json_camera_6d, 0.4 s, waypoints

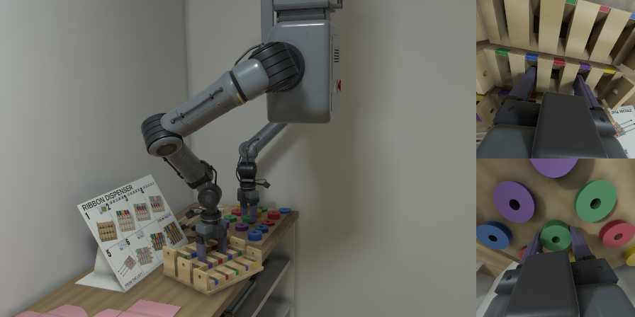R 45 250 2017, 3 98 20, -56 -15 82, 56. L -85 323 1558, 2 98 20, -71 16 -69, 78. Base. Camera 677, -3 -98 -20
{"right": {"position": [0.045, 0.250, 2.017], "rotation": [-0.829, 0.132, -0.543, -0.558, -0.151, 0.816], "gripper": 0.056}, "left": {"position": [-0.085, 0.323, 1.558], "rotation": [0.703, 0.124, -0.701, -0.711, 0.156, -0.686], "gripper": 0.078}, "base": [0.000, 0.000, 0.000]}

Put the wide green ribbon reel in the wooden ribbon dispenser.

{"right": {"position": [0.041, 0.197, 1.999], "rotation": [-0.815, -0.005, -0.579, -0.573, -0.138, 0.808], "gripper": 0.046}, "left": {"position": [-0.086, 0.277, 1.552], "rotation": [0.731, 0.106, -0.674, -0.682, 0.165, -0.713], "gripper": 0.044}, "base": [0.000, 0.000, 0.000]}
